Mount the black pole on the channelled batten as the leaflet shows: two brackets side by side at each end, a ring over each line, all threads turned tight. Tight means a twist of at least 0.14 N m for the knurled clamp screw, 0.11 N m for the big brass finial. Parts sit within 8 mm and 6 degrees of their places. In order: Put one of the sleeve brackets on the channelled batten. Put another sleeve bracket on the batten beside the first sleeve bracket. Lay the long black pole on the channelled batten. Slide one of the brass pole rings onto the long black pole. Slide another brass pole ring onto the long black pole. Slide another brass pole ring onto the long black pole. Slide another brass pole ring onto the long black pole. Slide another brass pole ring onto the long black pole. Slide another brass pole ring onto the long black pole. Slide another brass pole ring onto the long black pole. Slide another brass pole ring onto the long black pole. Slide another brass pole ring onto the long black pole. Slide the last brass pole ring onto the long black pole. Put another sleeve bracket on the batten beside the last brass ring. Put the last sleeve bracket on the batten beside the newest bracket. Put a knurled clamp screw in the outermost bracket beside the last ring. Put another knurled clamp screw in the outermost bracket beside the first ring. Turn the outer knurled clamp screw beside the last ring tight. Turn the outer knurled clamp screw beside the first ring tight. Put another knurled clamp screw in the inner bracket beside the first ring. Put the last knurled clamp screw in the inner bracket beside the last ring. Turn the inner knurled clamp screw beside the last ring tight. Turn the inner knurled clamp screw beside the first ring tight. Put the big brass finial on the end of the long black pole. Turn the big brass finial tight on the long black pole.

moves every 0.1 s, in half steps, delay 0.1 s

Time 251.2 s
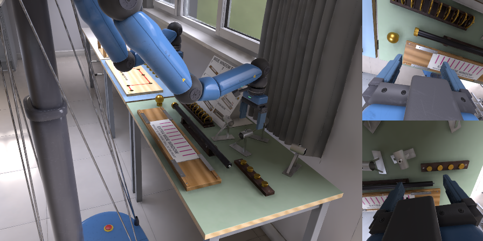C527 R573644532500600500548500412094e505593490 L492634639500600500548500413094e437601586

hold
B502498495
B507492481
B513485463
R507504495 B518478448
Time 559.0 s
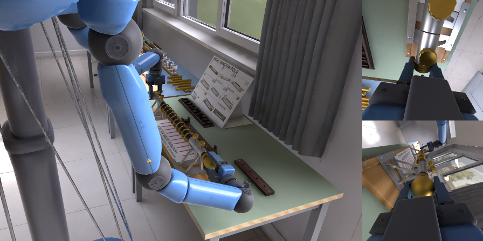C527 R529664493462500593516402506061e483626421 L468668641500600499408500462037e437604568

R500500500506500483500
R502500499524500441500
R501500497538500408500
R499498498543500395500
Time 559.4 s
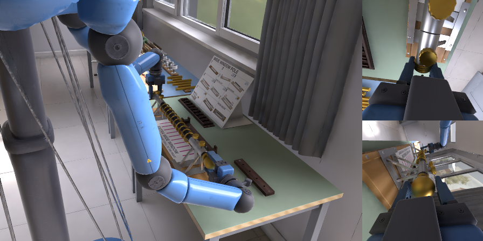C527 R529664493462500593487401494059e483626421 L468668641500600499408500462037e437604568

R498498501544500391500
R498500501545500388500
R500500500545500388500
R500500500546500390500
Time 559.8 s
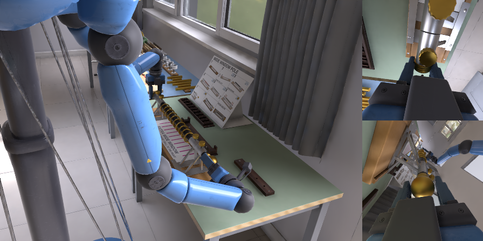C527 R529664493462500592421449467059e483626421 L468668641500600499408500462037e437604568

R501500502546500390500
R499500503546500390500
R498498501544500391500
R500498500543502389500
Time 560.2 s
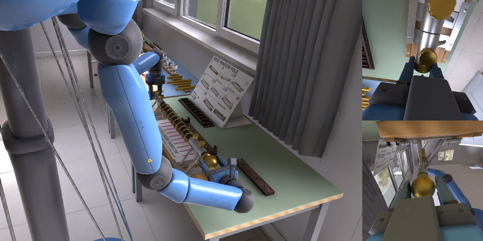C527 R529664493462499592413535464059e483626421 L468668641500600499408500462037e437604568

R500500500545502388500
R500500500546500390500
R500498500544498391500
R498500501543500389500
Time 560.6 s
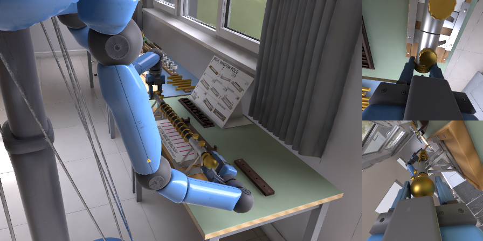C527 R529664493462500593471595489059e483626421 L468668641500600499408500462037e437604568

R498500501545500388500
R498500501546500390500
R500498500546500390500
R500498500543500389500
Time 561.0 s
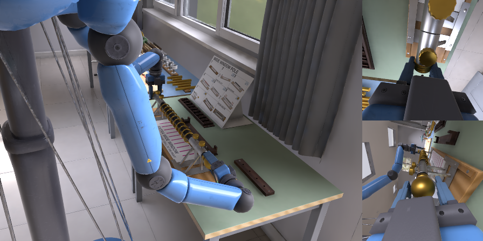C527 R528664493462499593551583521059e483626421 L468668641500600499408500462037e437604568

R500500500538500404489
R500500500521500445500
R500498500508500482500
hold
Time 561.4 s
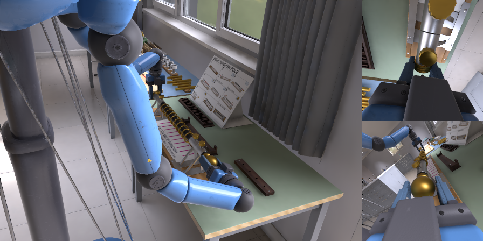C527 R529664493462500592586537535059e483626421 L468668641500600499408500462037e437604568

R500500500
hold
R500500500495500515500
R500500500477500556496
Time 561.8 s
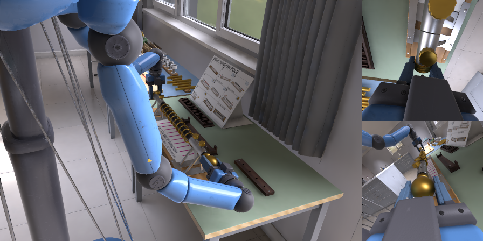C527 R529664493462500592585538535052e483626421 L468668641500600499408500462037e437604568

R500500500461500594500
R500500500456500607500
R500500500456500609500
R500500500456500609500
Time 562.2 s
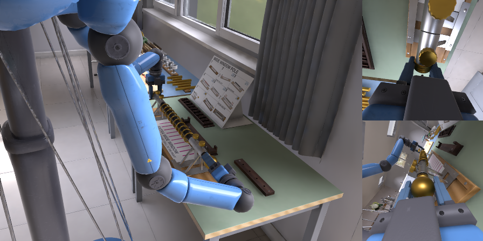C527 R529664493462500592539591516051e483626421 L468668641500600499408500462037e437604568

R500500500454500610500
R500500500455500612500
R500500500455500612500
R500498500456500609500
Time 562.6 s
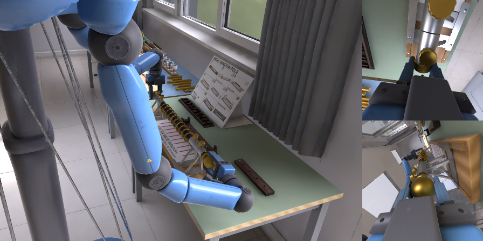C527 R529664493462500593459589483051e483626421 L468668641500600499408500462037e437604568

R500498500456500609500
R500498500457500611500
R500498500457500611500
R500498500454500610500
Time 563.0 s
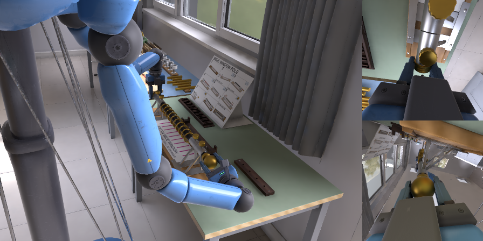C527 R529664493462500592410521463051e483626421 L468668641500600499408500462037e437604568

R500498500454500610500
R500498500455500612500
R500498500455500612500
R500498500456500609500
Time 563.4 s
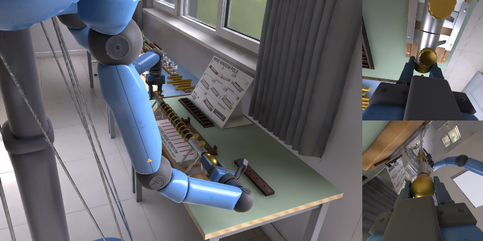C527 R529664494462500592429436471051e483626421 L468668641500600499408500462037e437604568

R500500500456500609500
R500500500455500612500
R500500500460500597500
R500500500479500555500
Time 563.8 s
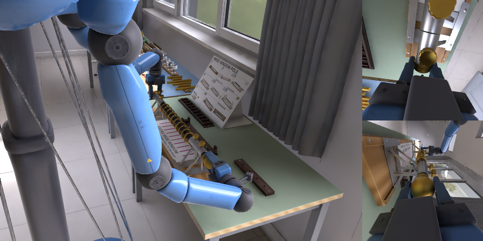C527 R529664494462500592501400500051e483626421 L468668641500600499408500462037e437604568

hold
hold
R500500500500500500510
R500500500500500500508
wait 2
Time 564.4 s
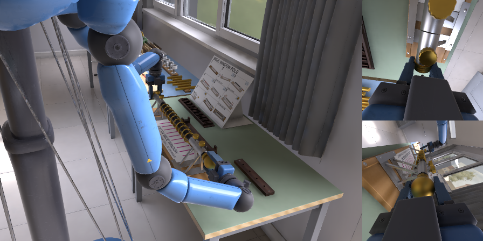C527 R528664494462500592516401506051e483626421 L468668641500600499408500462037e437604568

hold
hold
hold
R499498498513500467500
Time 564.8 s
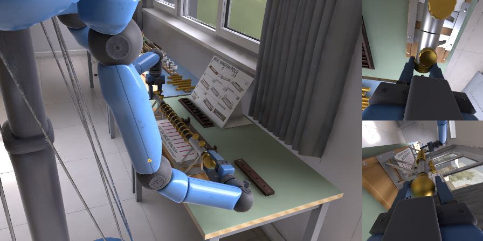C527 R529664494462500592516401506059e483626421 L468668641500600499408500462037e437604568

R499498498532500421500
R500500500541500396500
R500500500546500390500
R500500500546500390500
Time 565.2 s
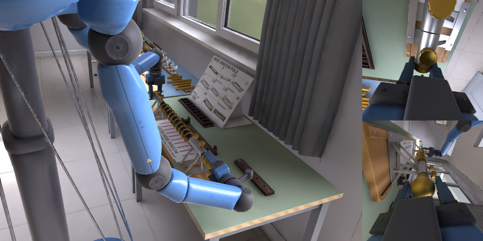C527 R529664494462500592449416479059e483626421 L468668641500600499408500462037e437604568

R500500500546500390500
R500498500546500390500
R499498498546500390500
R499500498544500391500
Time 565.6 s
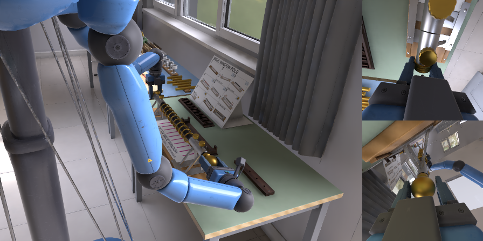C527 R529664494462499592408491462059e483626421 L468668641500600499408500462037e437604568

R500500500543502389500
R500500500545502388500
R498500501545500388500
R500498500546498390500
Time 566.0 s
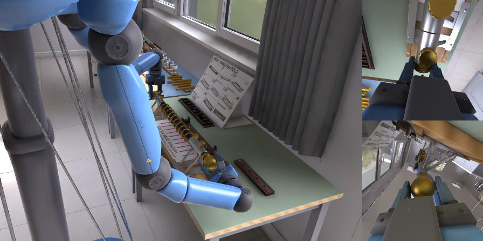C527 R529664494463500593436572474059e483626421 L468668641500600499408500462037e437604568

R500498500546500390500
R499500498546500390500
R499500498543500389500
R500500500543500389500
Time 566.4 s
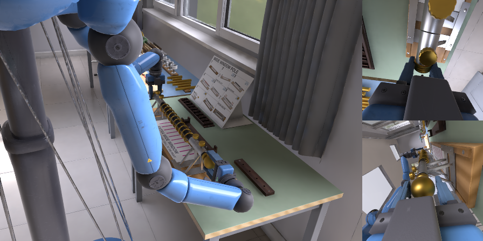C527 R529664494462500592512599505059e483626421 L468668641500600499408500462037e437604568

R500500500546500390500
R500498500546500390500
R500498500544502391488
R499500498530502422500
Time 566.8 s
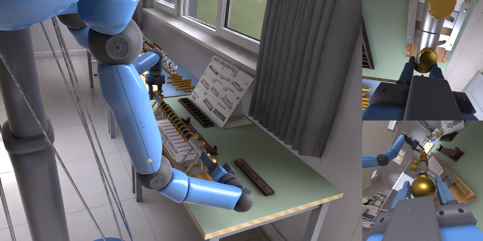C527 R529664494462500593579551533059e483626421 L468668641500600499408500462037e437604568

R499500498513500467500
hold
hold
R500500500487500533500
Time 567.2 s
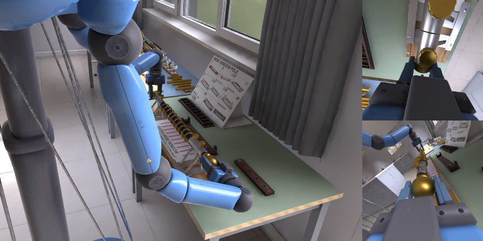C527 R529664494462500593586537535051e483626421 L468668641500600499408500462037e437604568

R500500500468500579500
R500500500459498604500
R500500500456500609500
R500500500457500611500
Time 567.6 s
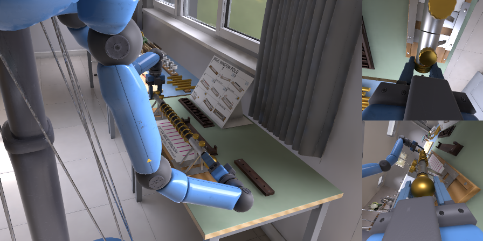C527 R529664494462500593540590516051e483626421 L468668641500600499408500462037e437604568

R500500500455500612500
R500498500455500612500
R500498500457500611500
R500498500456500609500
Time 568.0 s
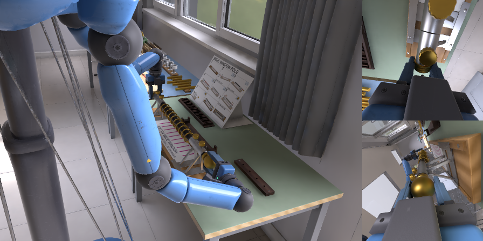C527 R528664494462500593459589483051e483626421 L468668641500600499408500462037e437604568

R500498500456500609500
R500498500457500611500
R500498500457500611500
R500498500455500612500
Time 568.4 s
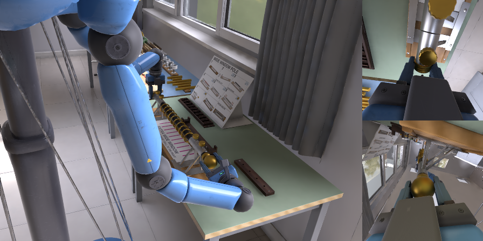C527 R528664494462500592410521463051e483626421 L468668641500600499408500462037e437604568

R500498500455500612500
R500500500456500609500
R500500500456500609500
R500500500454500610500
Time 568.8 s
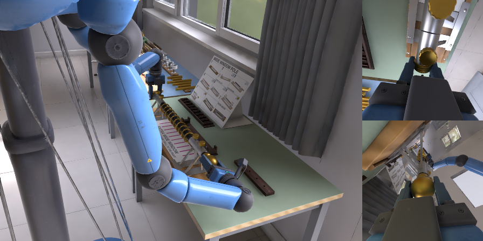C527 R528664494462500593429437470051e483626421 L468668641500600499408500462037e437604568

R500500500455500612500
R500500500455500612500
R500500500456500609500
R500500500469500576500
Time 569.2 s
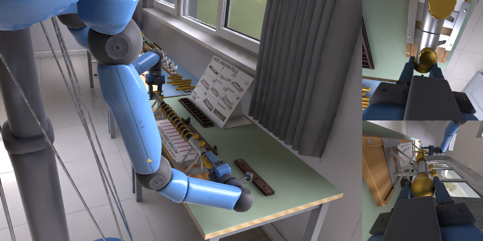C527 R528664494462500593502400501051e483626421 L468668641500600499408500462037e437604568

R500500500487500533500
hold
hold
R500500500502500499510
R500500500502500499508
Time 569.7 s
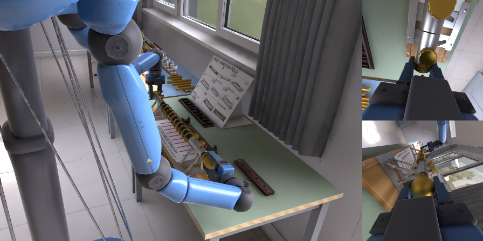C527 R528664494462500593516401506051e483626421 L468668641500600499408500462037e437604568

R500500500500500500500
hold
hold
hold
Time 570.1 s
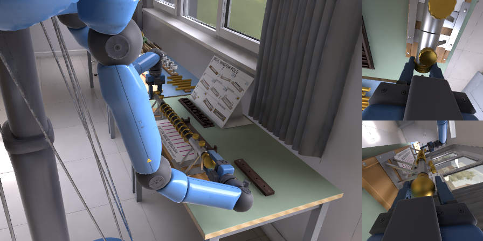C527 R528664494462500593516401506059e483626421 L468668641500600499408500462037e437604568

R500498500501500497500
R500498500513500467500
R499498498533500423500
R499500498542500398500
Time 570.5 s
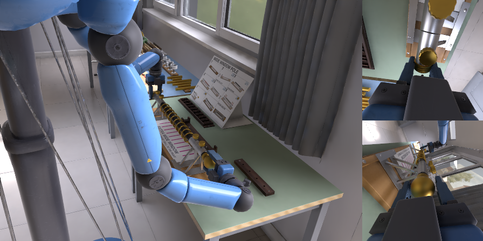C527 R528664494462500593498400499059e483626421 L468668641500600499408500462037e437604568

R500500500544500391500
R500500500545500388500
R500500500545500388500
R500500500546500390500
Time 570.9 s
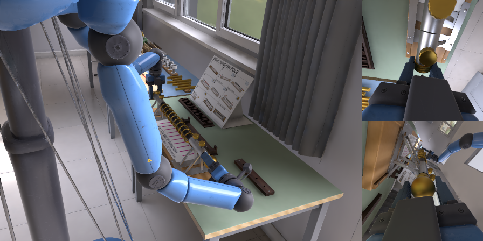C527 R529664494462500592421449467059e483626421 L468668641500600499408500462037e437604568

R499498498546500390500
R499498498546500390500
R500500500544502391500
R500500500544502391500
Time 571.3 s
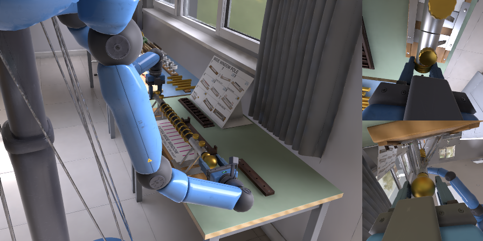C527 R528664494462500592410524463059e483626421 L468668641500600499408500462037e437604568

R498500501545500388500
R500498500545500388500
R500498500546500390500
R499500498544500391500
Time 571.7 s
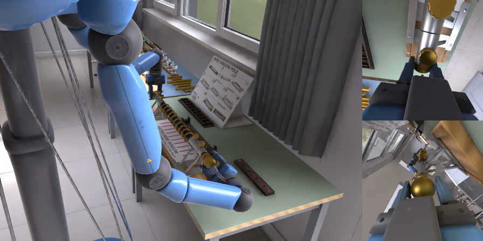C527 R528664494462500593462591485059e483626421 L468668641500600499408500462037e437604568

R499500498543500389500
R500500500545500388500
R500500500545500388500
R500500500546500390500
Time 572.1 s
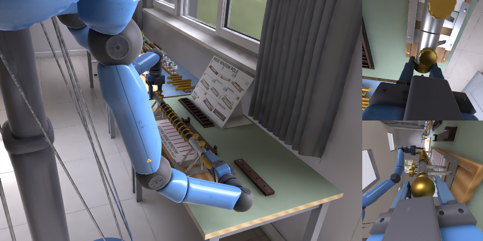C527 R528664494462500593542589518059e483626421 L468668641500600499408500462037e437604568

R499500498544500391488
R500498500531500424500
R500498500513500467500
R500500500
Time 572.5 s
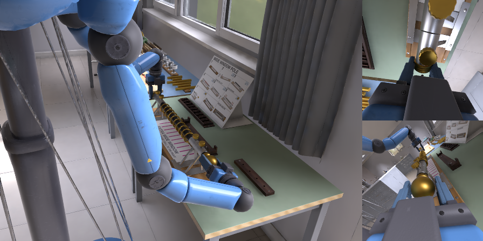C527 R528664494462500592585538535052e483626421 L468668641500600499408500462037e437604568

hold
R500500500485500534500
R500500500468500579500
R500500500459500604500
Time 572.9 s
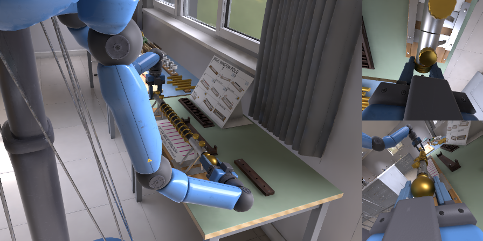C527 R528664494462500592577555532051e483626421 L468668641500600499408500462037e437604568

R500500500456500609500
R500500500454500610500
R500500500455500612500
R500500500455500612500
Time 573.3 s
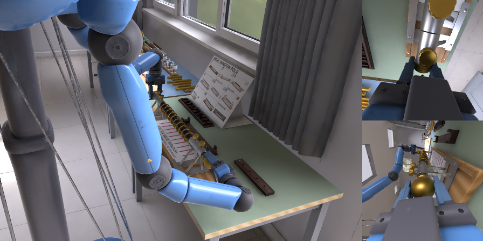C527 R528664494462500592509599504051e483626421 L468668641500600499408500462037e437604568

R500498500454500610500
R500498500456500609500
R500498500456500609500
R500498500457500611500
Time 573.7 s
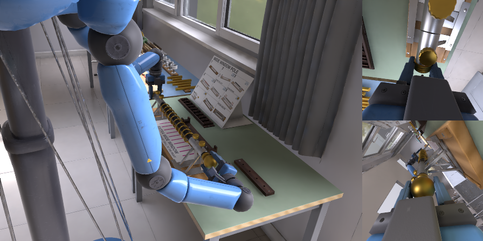C527 R528664494462500592434570473051e483626421 L468668641500600499408500462037e437604568

R500498500457500611500
R500498500454500610500
R500498500454500610500
R500500500454500610500
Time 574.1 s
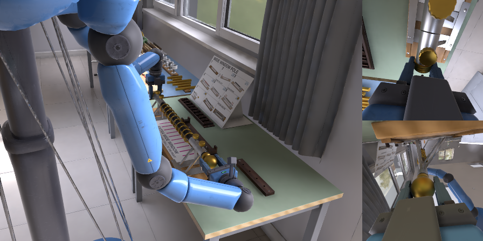C527 R528664494462500592408487462051e483626421 L468668641500600499408500462037e437604568

R500498500456500609500
R500498500456500609500
R500500500455500612500
R500500500455500612500
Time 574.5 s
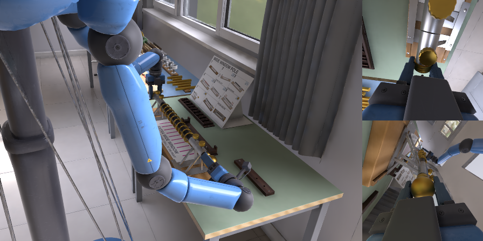C527 R528664494462500592452415480051e483626422 L468668641500600499408500462037e437604568

R500500500456500609500
R500500500470500578500
R500500500487500533500
hold
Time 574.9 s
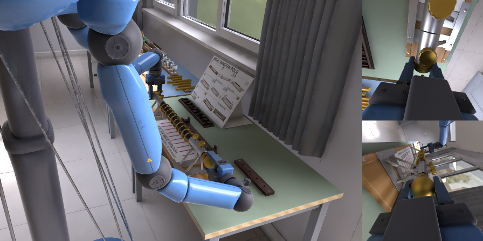C527 R528664494462500592515401506051e483626422 L468668641500600499408500462037e437604568

hold
R500500500500500500510
R500500500500500500508
hold
hold
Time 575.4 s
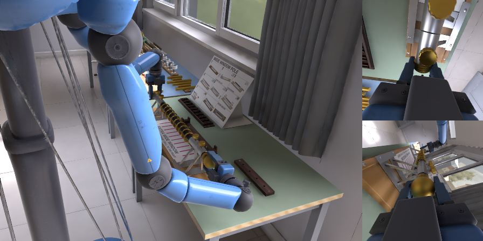C527 R528664494462500592516401506061e483626422 L468668641500600499408500462037e437604568

R500498500501500497500
R499498498513500467500
R499500498531500424500
R500500500541500396500
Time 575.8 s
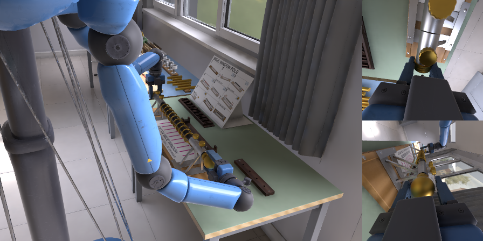C527 R528664494462500592488401495059e483626421 L468668641500600499408500462037e437604568

R500500500546500390500
R497500499546500390500
R500498500546500390500
R500498500545500388500
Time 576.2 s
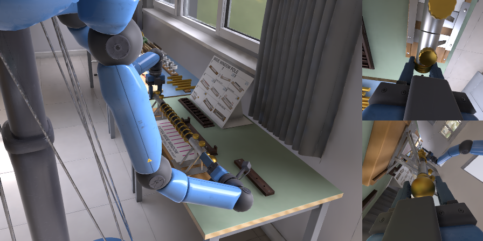C527 R528664494462500592421448467059e483626422 L468668641500600499408500462037e437604568

R500500500545500388500
R499500498546500390500
R499500498546500390500
R500500500546500390500
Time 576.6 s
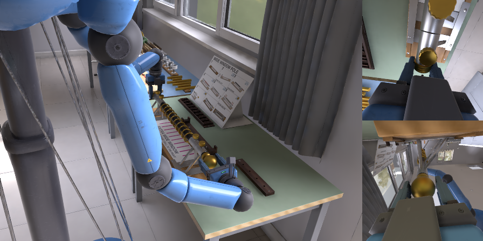C527 R528664494462500592413535464059e483626422 L468668641500600499408500462037e437604568

R500500500544500391500
R500498500544502391500
R499498498546502390500
R499500498545500388500
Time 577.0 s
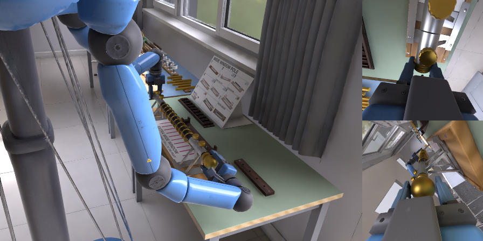C527 R528664494462499593471595489059e483626421 L468668641500600499408500462037e437604568

R500500500545500388500
R500500500544500391500
R500498500544500391500
R500498500545500388500
